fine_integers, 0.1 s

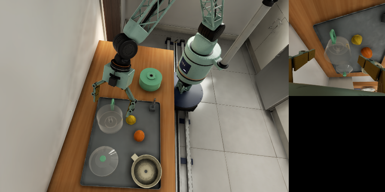R 908 271 121, 34 27 -90, -62 79 0, 176. Base. Camera 1009 666 903, -32 -42 -85, -88 46 10
90776,27091,12145,-8850,25568,2024,17596,0,0,0

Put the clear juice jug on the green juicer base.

91645,28207,9945,-8841,25548,2017,17600,-1,0,2
